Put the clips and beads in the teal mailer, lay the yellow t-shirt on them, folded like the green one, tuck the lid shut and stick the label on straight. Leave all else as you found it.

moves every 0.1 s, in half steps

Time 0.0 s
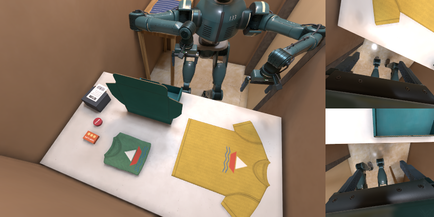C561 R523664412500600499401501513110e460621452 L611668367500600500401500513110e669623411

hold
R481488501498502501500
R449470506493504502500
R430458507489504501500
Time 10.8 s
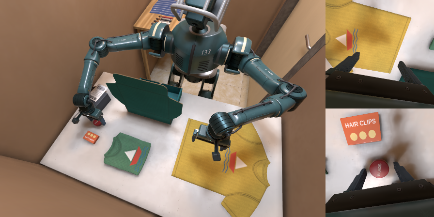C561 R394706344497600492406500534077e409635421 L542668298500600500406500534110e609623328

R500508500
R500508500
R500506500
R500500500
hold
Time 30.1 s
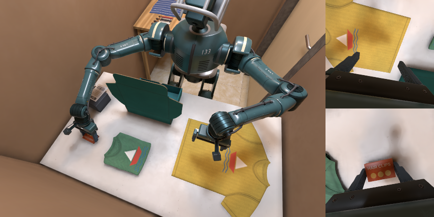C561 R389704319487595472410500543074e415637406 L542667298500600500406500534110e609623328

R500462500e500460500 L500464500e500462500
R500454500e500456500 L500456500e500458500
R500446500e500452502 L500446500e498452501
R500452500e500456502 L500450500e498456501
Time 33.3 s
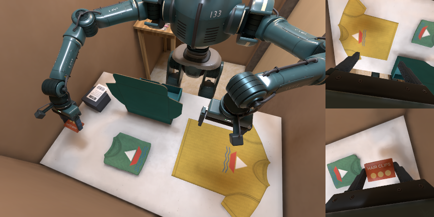C561 R389660319487595472410500543074e415593406 L541623298500600500406500534110e609579328

R500494500
L500496500
hold
hold
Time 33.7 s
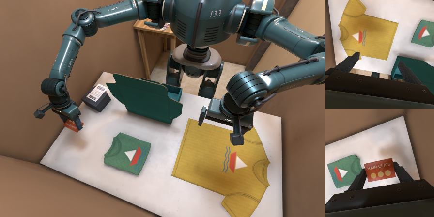C561 R389660319487595472410500543074e415593406 L541623298500600500406500534110e609578328

R500498506
R505496536500498500500
R507494570
R508492589498496500500
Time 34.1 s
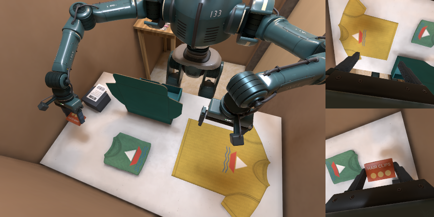C561 R390659329487595472409500542074e411591415 L541623298500600500406500534110e609578328

R510492589
R515494586500496498500
R517496585502496499500
R521500586
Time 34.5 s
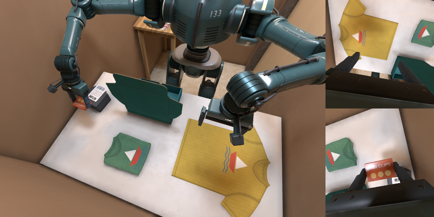C561 R393658348488595471408500539074e407591436 L541623298500600500406500534110e609578328

R526502585500496500500
R528504584
R530504584500498498500
R529504580500496498500
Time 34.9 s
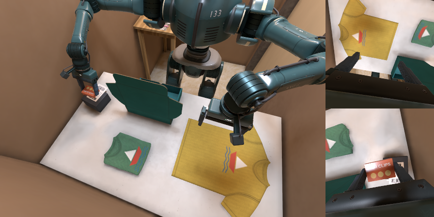C561 R399659365489595470407501537074e408596455 L541623298500600500406500534110e609578328

R528504577
R532506576502498500500
R538510576502498500500e533532574
R551518559500496500500
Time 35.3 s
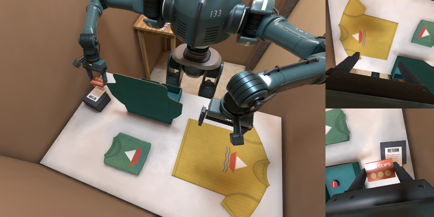C561 R406660382489595471406500535074e413601473 L541623298500600500406500534110e609578328

R565528535
R571538512
R574542494
R576542484
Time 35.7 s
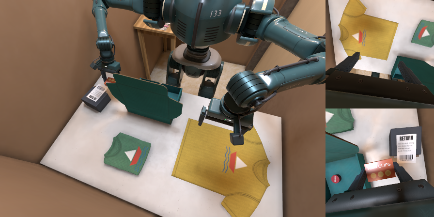C561 R423669385489595470406500534074e414602475 L541623298500600500406500534110e609578328

R577538483
R579532483
R583526482
R584518478e478496408 Le500500500
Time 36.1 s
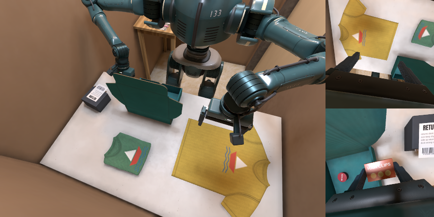C561 R438675382489595471406500534074e409598459 L541623298500600500406500534110e609578328

R586512477
R584508478
R578508479
R577520483
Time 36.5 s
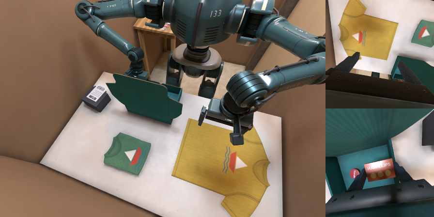C561 R457678377489595471406500534074e407600436 L541623298500600500406500534110e609578328

R571538487
R550558496
R529574507e518544455
R513584516e515544475 L500500502
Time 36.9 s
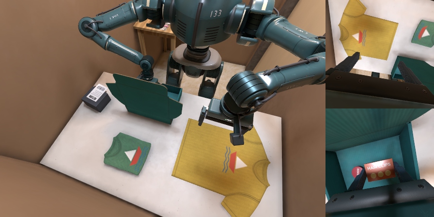C561 R469692376490595471406500534074e410608419 L541622298500600500406500534110e609578328

R508580517
R503550511
hold
hold
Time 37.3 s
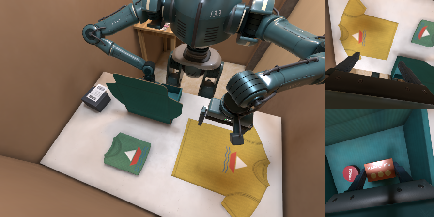C561 R469701378490595471406500534074e412615417 L541623298500600500406500534110e609578328

hold
R500500500
hold
R500504500
R500506500
R500506500
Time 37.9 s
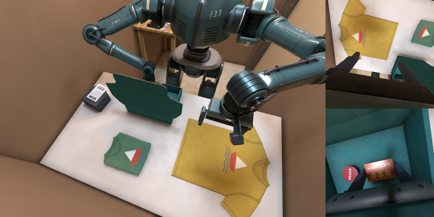C561 R469702378490595471406500534074e412615417 L541623298500600500406500534110e609578328

R500506500
R500506500
R500506500
R500506500
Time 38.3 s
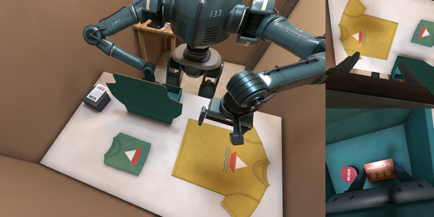C561 R469703378490595471406500534074e413616417 L541623298500600500406500534110e609578328

R500508500
R500508500
R500506500
R500506500
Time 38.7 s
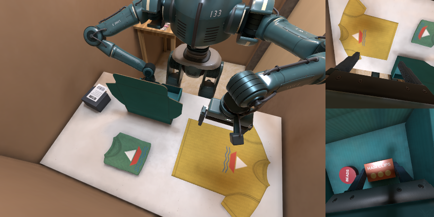C561 R469705378490595471406500534074e413617417 L541623298500600500406500534110e609578328

R500506500
hold
R500500500
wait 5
R500500500500500500512
hold
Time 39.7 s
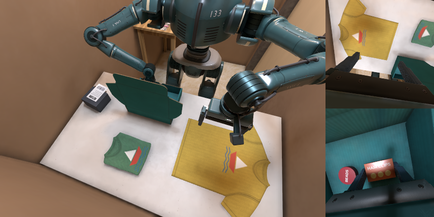C561 R469705378490595471406500534079e413617417 L541623298500600500406500534110e609578328

hold
hold
hold
hold
R500480500 L508520492498488500496
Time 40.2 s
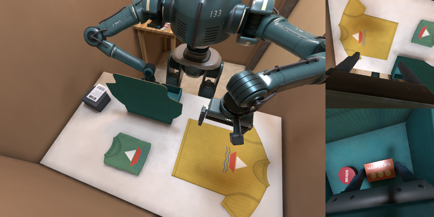C561 R469705378490595471406500534086e413617417 L541623298500600500406500534110e609578328

R499460498502500499500 L517540482498474500492
R499454496504500499500 L522548479498470500500
R499456496504500499500 L520544478496472499495
R499454496504500499500 L520546480497472497500
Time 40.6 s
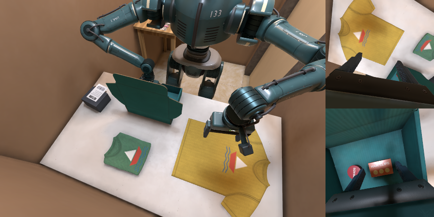C561 R469695377490596473406500534086e411612418 L546633293501600497401501512097e611582327

R499454496 L520546480496470499496
R499454496502500499500 L522548479498470500500
R497454495504500499500 L522548479498470500496
R499456496504500499500 L520544480496470499500e504512499
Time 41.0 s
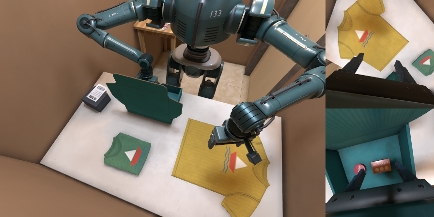C561 R469686377491597476406500534086e410606420 L550642289502600496400502492089e613587327

R501460494502502499497 L518542480496472499495e506508501
R506470493503506497500 L520544480496472499500
R513480491503512497497 L520546480496470499495
R519486488503516497500e511490466 L520546478498470500500
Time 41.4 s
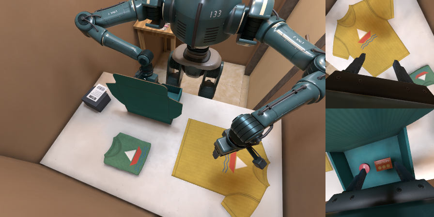C561 R471678375492597478408501540080e410603418 L555653284504600494406502467079e614590327

R524490488503516497497e511496464 L520546478498470500496
R522494487501516496500e512500468 L521546481497472497500
R521496489501516496496e511504472 L519544482496474499495
R521494489503518497500 L520544480496472499500
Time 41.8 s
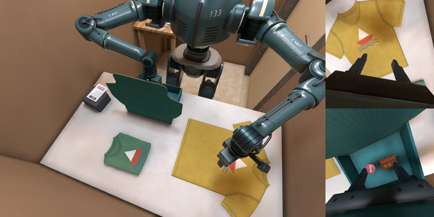C561 R475677372492598480413503550073e413602411 L558662281506600494413502450070e614594327

R523492489503518495497 L521546481496470499495
R524492488501518494500 L520546480496470499500
R524494488501518496497 L520546480498470500495
R524494488503516497500 L520546478498470500500
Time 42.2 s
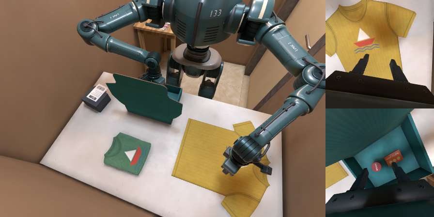C561 R481675370493598484422505563067e416603405 L564673276509599494429502429060e613599326

R524492486503516497497 L520548478496470499496
R522492487501518496500 L519546482496472499500
R521494489501516496496 L519542482496472499495
R521494489501516494500 L519542482496472499500
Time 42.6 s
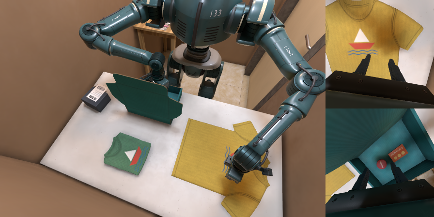C561 R486674367494599486431506572060e419604399 L568683271511599494447500415051e610604326

R521494489501516494500 L517542482496474499500
R514496493500510498500 L511526488498484500500
hold
R500500500 L500500500
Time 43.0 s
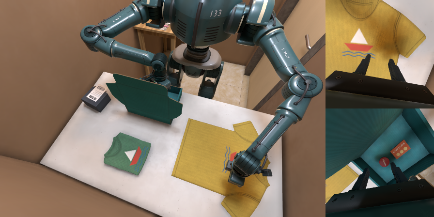C561 R488673366495599487436507576060e421604396 L570688269512599494455500410051e608608326

hold
hold
Le502512500
L500502502e507532506
Le508540508
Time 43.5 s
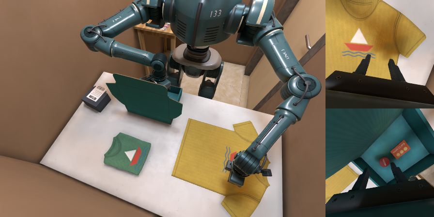C561 R488673366495599487435507576060e421605397 L570688269512599493455500411051e609611327

Le506542510
L500500500502500500500e499542510
L500502502e497542512
Le495542511
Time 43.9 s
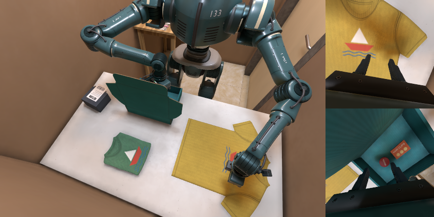C561 R488673366495599486435507576060e421604397 L570688269512599494455500411051e610620329

Le495542513
L498500501e490542514
L498502501e488540514
L500502502e486538513
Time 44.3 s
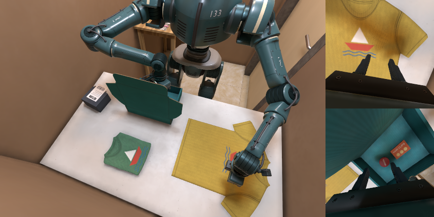C561 R488673366495599487435507576060e421605397 L570688269512599494455500411051e608629332

Le481540516
Le478538515
L500502502e475538516
Le471536515
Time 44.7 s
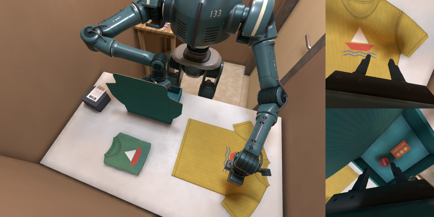C561 R488673366495599487435507576060e421605397 L570688269512599493455500410051e603637336

L498502501e467532514
L498502500500500500500e465528516
Le463526515
Le461524515
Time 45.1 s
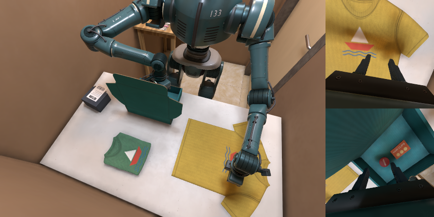C561 R488673366495599487435507576060e421605397 L570688269512599493456499410051e596644339

L498500501e459522514
Le457518514
Le455516513
L500500500
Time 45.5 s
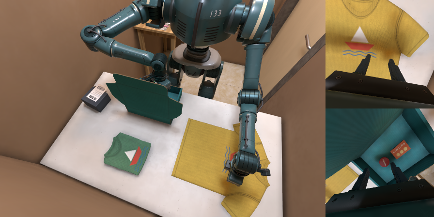C561 R488673366495599487435507576060e421605396 L570688269512599494456500410051e587648343

Le487504503
hold
hold
hold
